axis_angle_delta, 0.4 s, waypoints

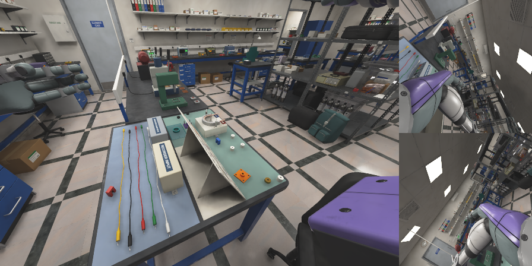R 391 -322 647, 90 41 15, 42 -91 2, 96, tips 15 -12 123, 21 106 124, 4 106 125, -13 107 122. L 433 79 504, -11 -98 17, -96 15 22, 96, tips 15 12 123, 21 -106 124, 4 -106 125, -13 -107 122. Base. Head -24 37. Camera 129 -36 553, 73 -33 -60, -41 -91 0

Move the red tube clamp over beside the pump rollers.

right position: -0.1 0.0 0.1; rotation: -0.01 -1.00 -0.01 0.1
left position: -0.1 0.0 0.1; rotation: 0.08 -1.00 -0.01 0.1; gripper: 7.1; index: -0.5 0.0 0.0; middle: 0.2 6.2 -5.0; ring: 0.2 6.7 -5.0
